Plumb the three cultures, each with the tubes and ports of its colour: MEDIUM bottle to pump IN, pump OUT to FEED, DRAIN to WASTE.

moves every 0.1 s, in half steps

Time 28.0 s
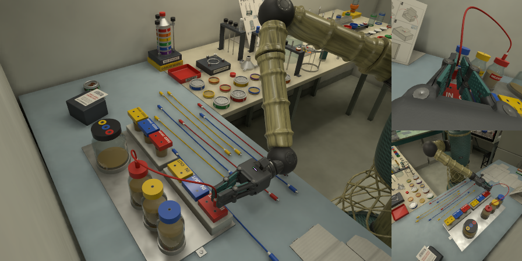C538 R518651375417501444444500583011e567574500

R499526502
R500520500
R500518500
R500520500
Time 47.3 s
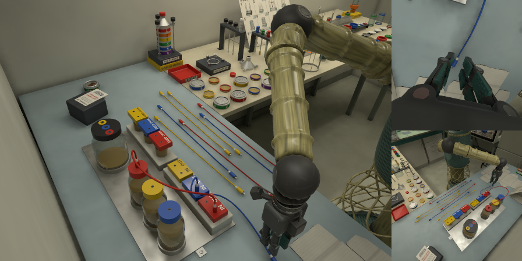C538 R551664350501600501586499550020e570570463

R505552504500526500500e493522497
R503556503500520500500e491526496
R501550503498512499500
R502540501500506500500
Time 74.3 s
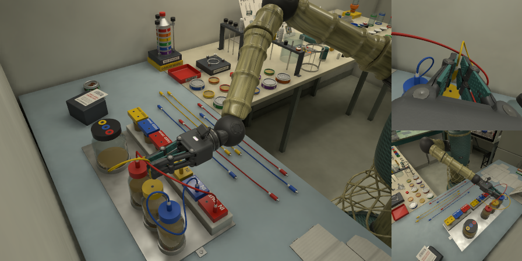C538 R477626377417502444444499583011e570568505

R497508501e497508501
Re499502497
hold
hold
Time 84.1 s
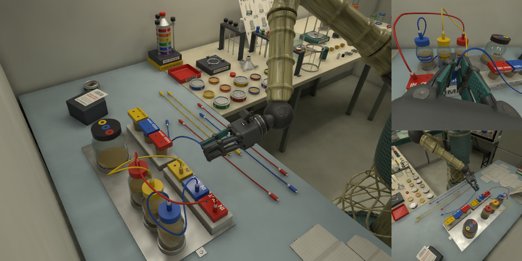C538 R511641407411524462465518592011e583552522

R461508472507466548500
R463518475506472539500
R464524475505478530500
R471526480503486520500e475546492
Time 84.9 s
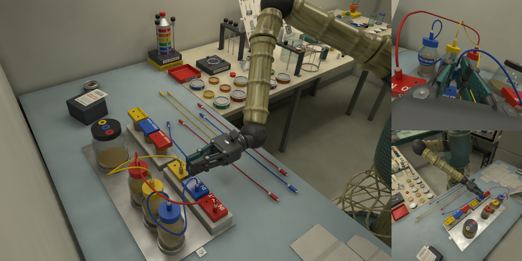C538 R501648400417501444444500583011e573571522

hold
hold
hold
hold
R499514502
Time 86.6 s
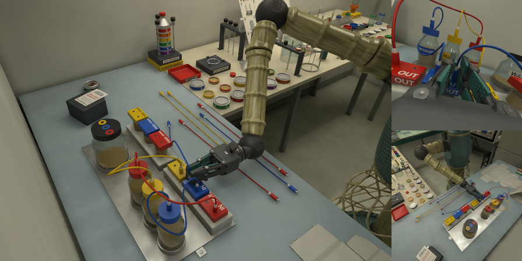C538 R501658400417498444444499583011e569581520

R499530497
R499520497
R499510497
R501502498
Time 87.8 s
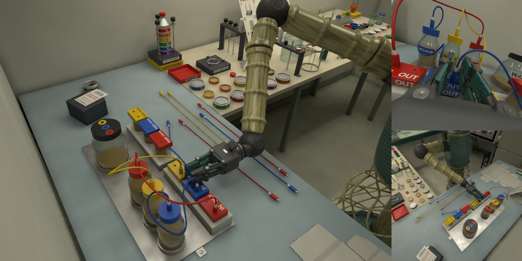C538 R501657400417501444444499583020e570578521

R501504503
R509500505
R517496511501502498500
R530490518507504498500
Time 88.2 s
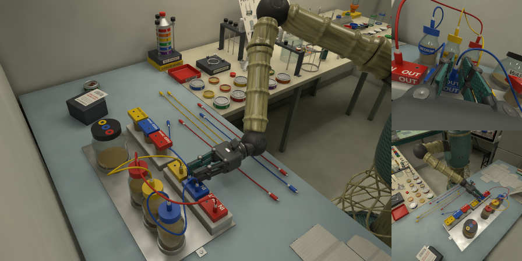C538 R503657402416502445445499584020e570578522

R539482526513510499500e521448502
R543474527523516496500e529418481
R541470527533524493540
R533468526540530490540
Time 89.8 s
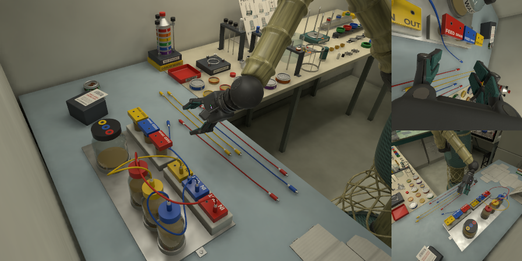C538 R501638441443569544472433569072e598525489

R445500582502496445500
R447504576496482449500
R449510570491472451500
R453512565489464457500
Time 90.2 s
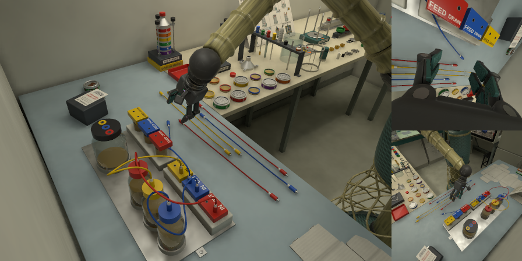C538 R489639459472589535437455564072e589538509

R459514557487458461500
R463516550488454465500
R466520545488452470500
R470524540487450473500
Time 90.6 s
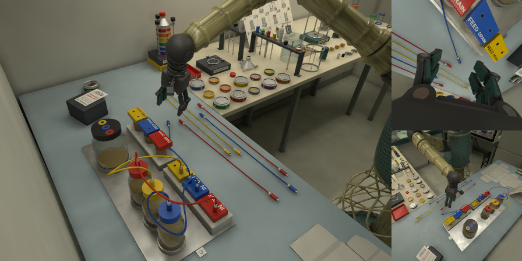C538 R481643470487597519411480540072e584552525

R474526535486448475500
R477528532486446480500
R481532527487448484500
R485536522490454487500
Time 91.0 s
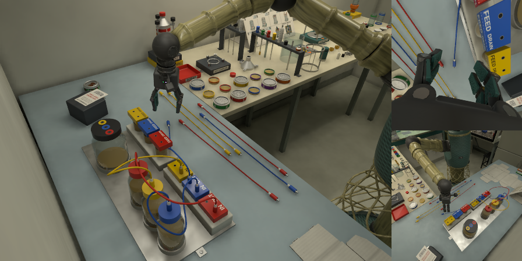C538 R476650477498600505400497504072e579566533

R486538518491460490500
R489538513494470493500
R493534508497480497500
R496526505498490499500
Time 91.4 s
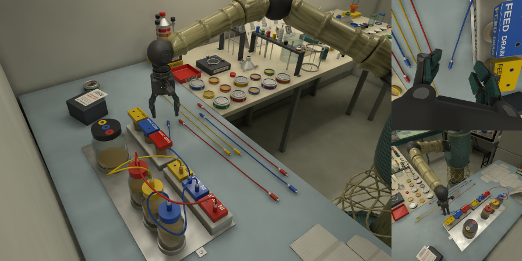C538 R474658479502600501401502484072e576575535

R499516502498496499500
R499506502500498500500
R500500500
hold
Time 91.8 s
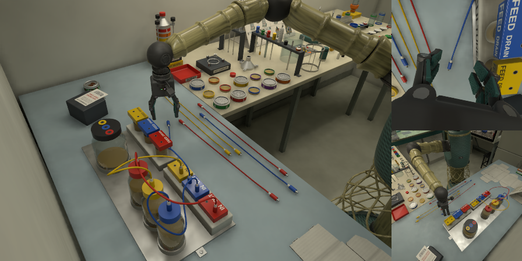C538 R474659480502600501402502483072e576576535

hold
hold
hold
R505514508500500500460
R510532519499500502460
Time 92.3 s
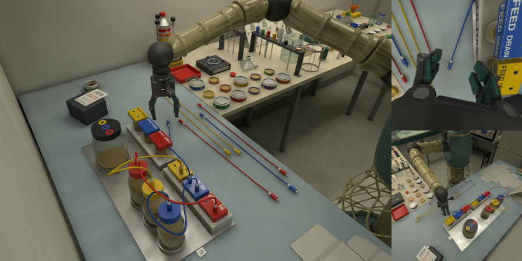C538 R474660480502600501402502483072e576576536

R510554523501502503460
R508568523502502501462
R506566513
R505552504
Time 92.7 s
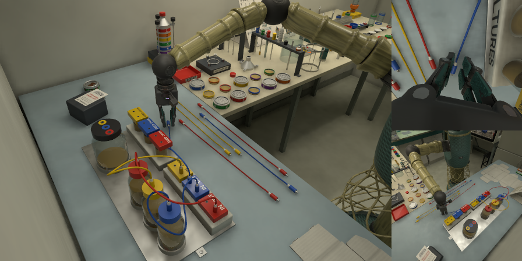C538 R476674485501600501401502484020e576581540

R503530499
R501516498500500500480
R501506498
hold
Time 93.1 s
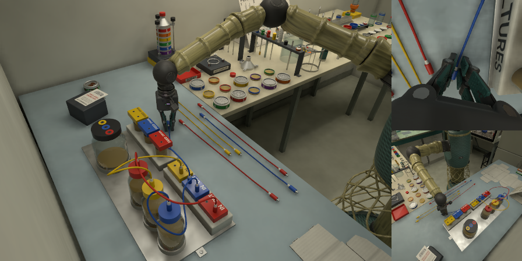C538 R476678485501600501401501484012e576583540

hold
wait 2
R501496498500502500500
R499486497499506502500e503486497
R500474496499514504500
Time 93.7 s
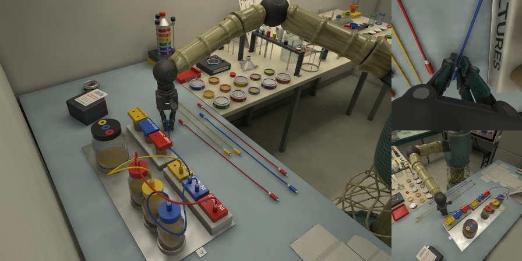C538 R476676485500600501401500487011e576582540

R502464494498526506500
R502464494498538510500
R502466494497548514500
R501470492498552516500
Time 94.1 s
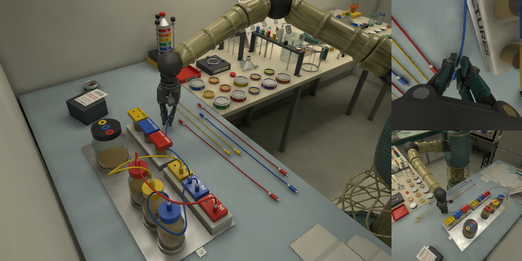C538 R476669484492600501402492518011e579576541

R501474492497554518500
R501476492498554521500
R501476492498554521500
R504474491499554523500
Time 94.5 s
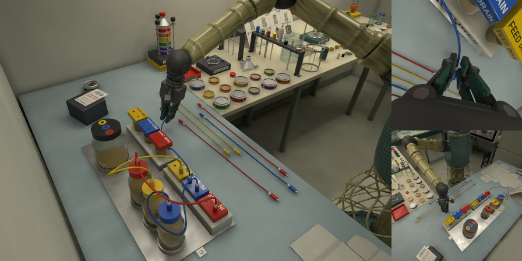C538 R476664482478597506419478555011e583566541

R504474489501552526500
R502472488502552529500
R503472486504552529500
R503470486505550532500e512430430
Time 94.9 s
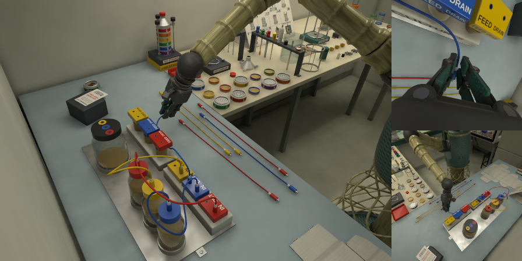C538 R477659480462590519452463579011e586554533

R504468484506548534500e512432419
R505464481508544540500e513438413
R508462479509542542500e511446406
R507458477509536544500
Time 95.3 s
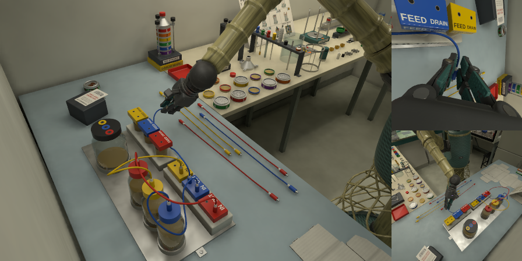C538 R478651476446575539492450586011e589540515

R506454474509528549500
R505452470508518552500
R503450465503504553500
R500452466498488551500
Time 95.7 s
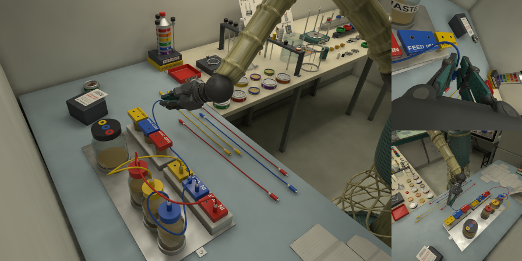C538 R478640469426549546519449584011e592532498

R498454467492476548500
R493462467485466544500
R490470464481458538500
R485478466477454532500
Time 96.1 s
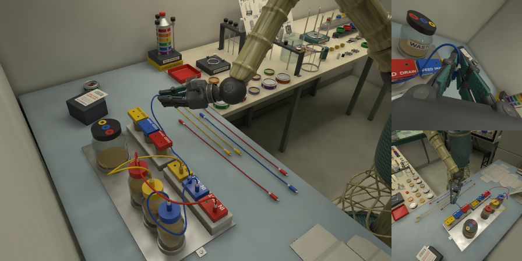C538 R477633463407529524512462592011e595531505

R483484472475452527500
R479494477472450521500
R478500479471450519500
R478506481471450514500
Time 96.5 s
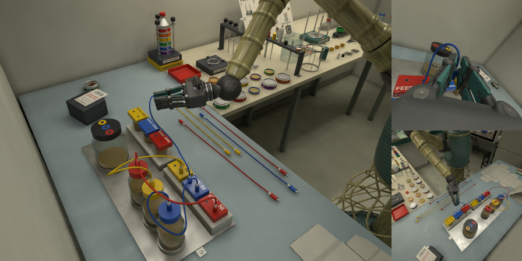C538 R472631456402512481480484597011e592545532

R478510485472452513500e489618627
R476516489476460508500
R476520489481468505500
R478522489488480504500
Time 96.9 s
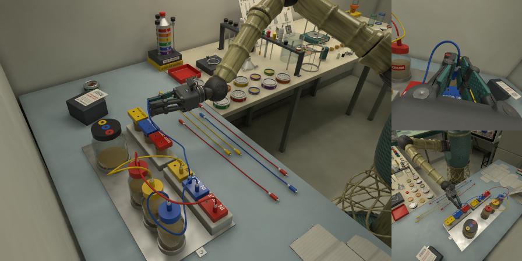C538 R468635452411502455455498589011e589567552

R481522495493490502500
R487516495
R493510497
hold
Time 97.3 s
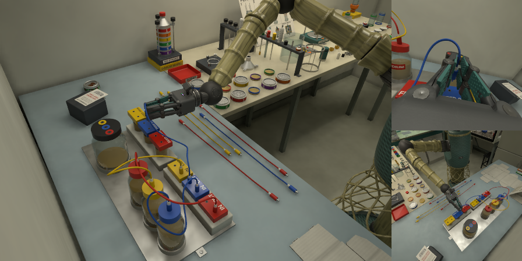C538 R465638451412501453453500588011e587574553

hold
R500500500
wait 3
R500514500
R499528502501500498500
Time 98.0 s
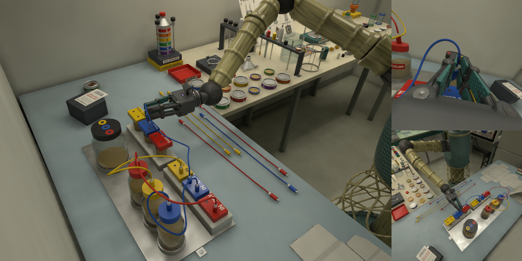C538 R465639451412501453453499588011e586575553

R497532501
R499524502
R501520498
R501518498
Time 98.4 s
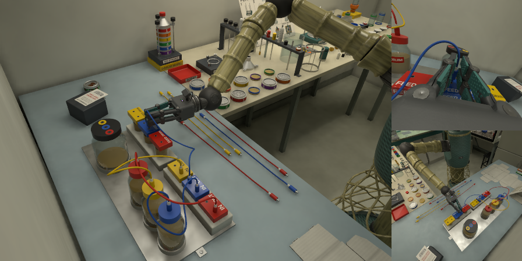C538 R465645452412501453453500588011e585579553

R501520498e494506493
R502522501
R500532500
R500540500
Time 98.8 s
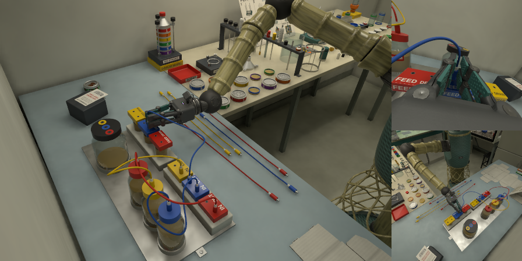C538 R465647452412500453453499588011e584580552

R498542499
R498546499
hold
R498534499
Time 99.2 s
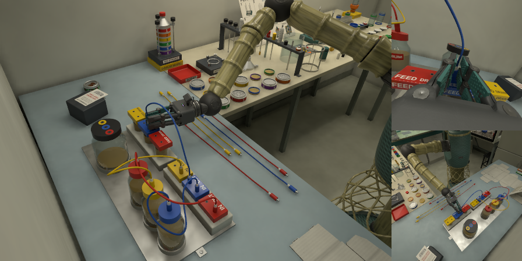C538 R465648452412497453453499588011e583583552

R498524499
R499512497
R499502497
R499494497
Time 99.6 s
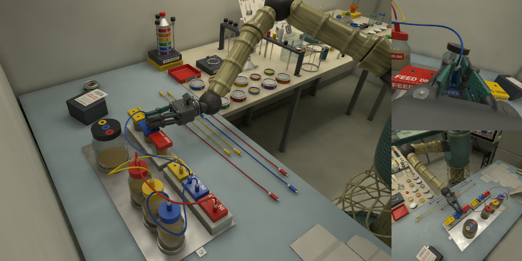C538 R465648452412500453453500588011e584581553

hold
R501494498
hold
hold
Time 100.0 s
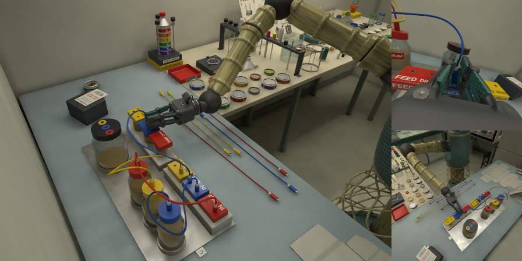C538 R465648452412502453453500588011e584580553

hold
hold
hold
R501496498500500500510
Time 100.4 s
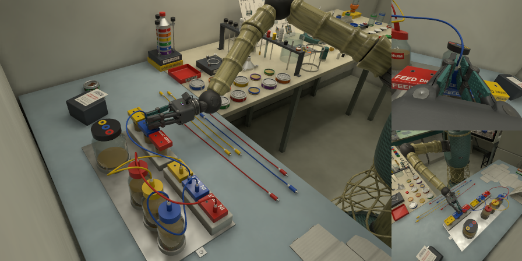C538 R465648452412502453453500588011e584580553

R501498498500500500509
hold
R502506501
R509502504
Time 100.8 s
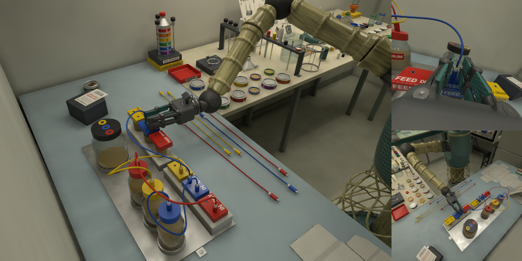C538 R465648452412502453453500588020e584580553

R519496507502502501500
R531490514504508501500
R538488519508514501500e518454498
R540486520515524499500e513430473
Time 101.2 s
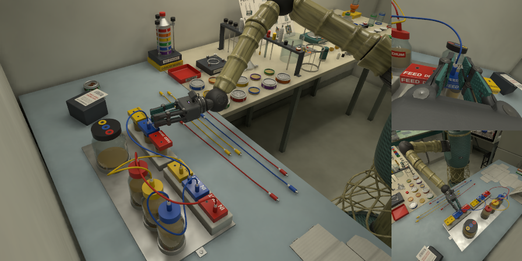C538 R470647454410502456456498590020e587575554

R534484517522532498500e508414447
R525486512528542494500e499404414
R517488511531548491500e494402384
R513488510535548488500
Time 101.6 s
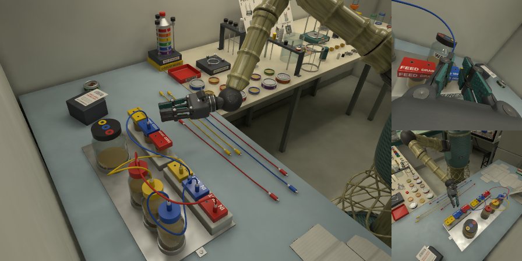C538 R477643458402511485483480597020e587556538

R513488510536548486540
R515486510535548481500
R515486510535546477500
R517484511534542473500
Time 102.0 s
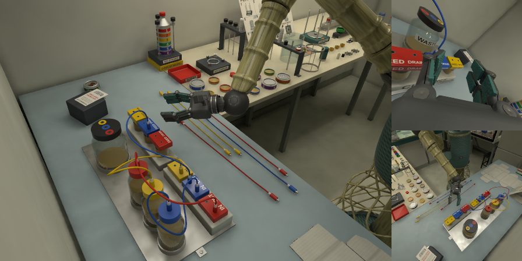C538 R479641461404521518508459591060e588540512

R518482514534538468500
R520484521532532461500
R519486522530524456500
R518490524525512452500
